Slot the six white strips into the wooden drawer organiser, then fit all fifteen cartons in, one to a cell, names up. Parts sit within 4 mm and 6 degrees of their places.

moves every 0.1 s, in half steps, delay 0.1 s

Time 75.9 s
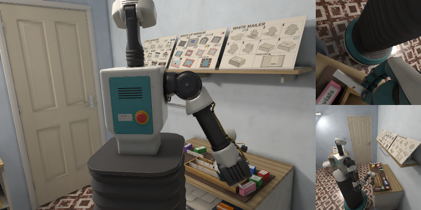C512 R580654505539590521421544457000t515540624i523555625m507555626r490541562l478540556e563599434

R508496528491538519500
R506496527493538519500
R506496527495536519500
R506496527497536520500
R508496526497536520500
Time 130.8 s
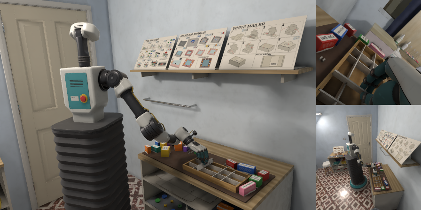C512 R560660561515597483567477430000t516538624i524553625m507553625r490541561l479539556e487590529

R508500489523500522500
R505502491521500519500
R503502494518500517500i500499500m499499500
R502500498
hold
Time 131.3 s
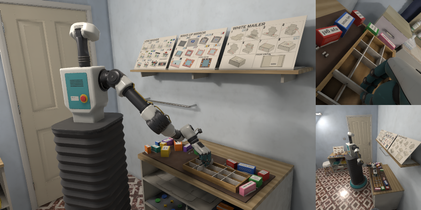C512 R561661559503600497569496428000t516538624i524554626m506553626r490541561l479539556e495579522

hold
R500494502500500500500
hold
R498496502
R498502502
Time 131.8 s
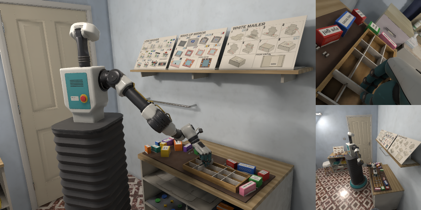C512 R561661559503600497569496428000t516538624i524554626m506553626r490541561l479539556e495579522

R498510502498500498500
R498516502497500495500
R495520503495500495500
R497516504t500502499
Rt500501500i500501500m500501500
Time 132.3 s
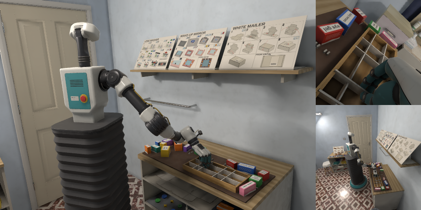C512 R561665560505600495569493428000t516538624i524554626m506553626r490541561l479539556e491585525

R498500502498500498500t500498500i500502500m500502500
Rt500496500i500505500m500505500
Rt500494500i500506500m500507500r500500501l500500501
Rt500497500r500500502l500500502
Ri500502500m500503500r500499503
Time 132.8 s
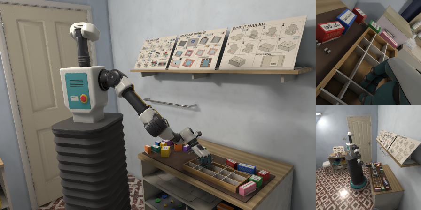C512 R561666560506600494569492428012t515533624i524560626m506560626r490541562l479539557e491585526

Rm500500499r500500502l500500502
Rr500500502l500500502
Rr500500502
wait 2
R499468504500498500500
R500444510500494500500
R501440533502482500500
